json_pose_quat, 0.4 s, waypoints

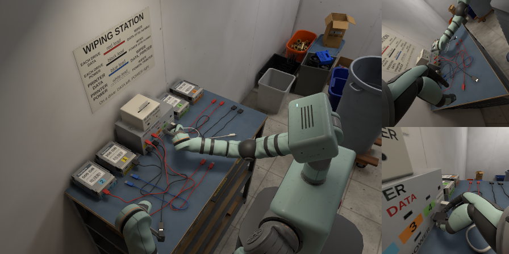R 688 -193 39, 77 -3 -64, 0 -100 5, 8, tips 12 25 104, 15 54 105, 5 38 53. L 416 314 233, 15 8 -99, -42 91 0, 11, tips 13 -23 104, 13 -56 105, 5 -37 62. Base. Camera 36 626 1132, 38 -59 -71, -84 -54 0
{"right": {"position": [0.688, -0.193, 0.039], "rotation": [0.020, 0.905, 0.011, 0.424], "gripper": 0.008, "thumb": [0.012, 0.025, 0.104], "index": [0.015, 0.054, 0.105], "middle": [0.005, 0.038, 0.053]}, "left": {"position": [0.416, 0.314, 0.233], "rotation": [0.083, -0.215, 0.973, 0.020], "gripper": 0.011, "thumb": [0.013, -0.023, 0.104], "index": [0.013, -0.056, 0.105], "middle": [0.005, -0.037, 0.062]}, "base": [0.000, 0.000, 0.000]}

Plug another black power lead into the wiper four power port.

{"right": {"position": [0.693, -0.191, 0.038], "rotation": [0.013, 0.899, -0.002, 0.437], "gripper": 0.000, "thumb": [0.017, 0.043, 0.098], "index": [0.016, 0.034, 0.097]}, "left": {"rotation": [0.084, -0.216, 0.973, 0.021], "index": [0.012, -0.056, 0.105]}, "base": [0.000, 0.001, 0.000]}
